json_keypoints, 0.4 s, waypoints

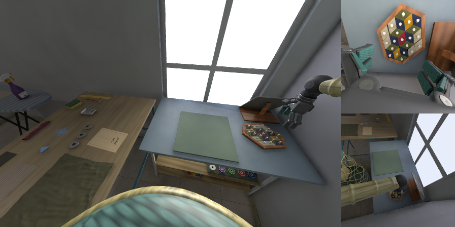R 861 -357 183, 0 0 -100, 100 2 0, 112. Camera 125 37 669, 67 33 -67, 45 -89 0
{"arm": {"points": [861.5, -357.2, 303.4, 795.6, -358.2, 183.4, 927.2, -355.2, 183.3]}}

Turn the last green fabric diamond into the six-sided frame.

{"done": true}
